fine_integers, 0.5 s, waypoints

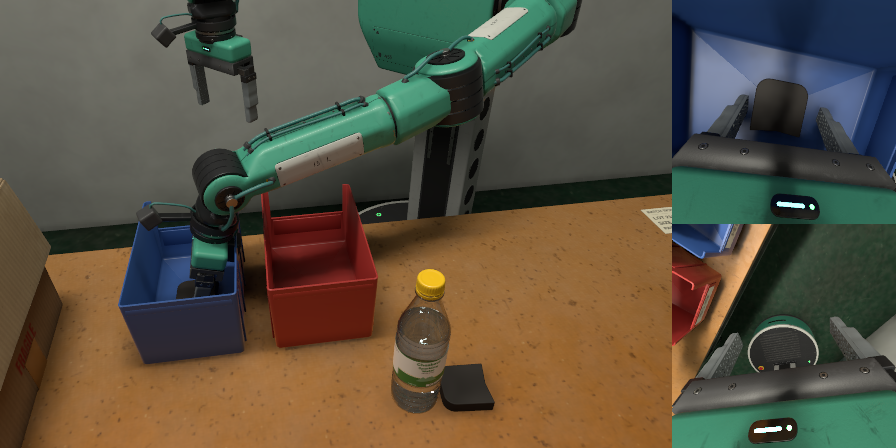R 615 -118 218, 0 0 -100, 0 -100 0, 110. L 840 15 23, 22 -22 -95, -69 -72 1, 86. Camera 1179 539 607, -63 -47 -61, -59 81 -1
61526,-11769,21804,-31416,4,39,11000,83978,1492,2324,27705,-11126,4306,8560

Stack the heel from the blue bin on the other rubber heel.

61523,-11683,21797,-31426,-1,34,11000,83950,1501,2332,27759,-11152,4278,4423
